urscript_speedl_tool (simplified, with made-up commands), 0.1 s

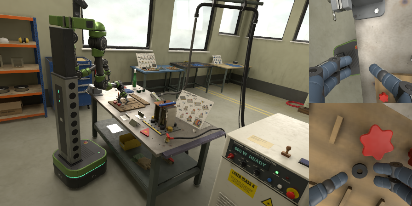R -280 837 2019, -1 100 -1, -93 0 37, 38, tips 0 -28 130, 12 27 131, -12 27 131. L -546 645 2208, -26 96 -12, 87 29 40, 30, tips 0 24 146, 12 -23 147, -12 -23 147. Base. Camera 1617, 4 36 93, 100 -10 0

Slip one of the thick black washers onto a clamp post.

right: speedl(in_tool([0.000, 0.008, 0.010, 0.00, 0.00, 0.00]), a=5)
right: rq_move(177)
right: set_thumb([0.000, 0.000, 0.000])
right: set_index([0.000, 0.000, 0.000])
right: set_middle([0.000, 0.000, 0.000])
left: speedl(in_tool([0.000, 0.000, 0.000, 0.00, 0.00, 0.00]), a=5)
left: rq_move(194)
left: set_thumb([0.000, 0.000, 0.000])
left: set_index([0.000, 0.000, 0.000])
left: set_middle([0.000, 0.000, 0.000])
set_base([0.000, 0.000, 0.00])
